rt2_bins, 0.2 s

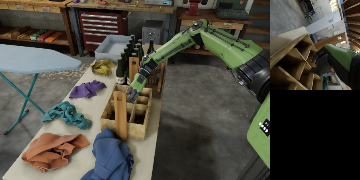R 432 -490 136, 51 -1 -86, 31 94 17, 16, tips 15 32 124, 23 63 125, 6 63 125, -10 40 66. Base. Camera 516 248 773, -11 -78 -61, -99 14 1

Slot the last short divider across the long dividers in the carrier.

0 111 115 133 151 131 125 211 128 128 128 128 128 128 128 128 128 128 128 128 128 128 128
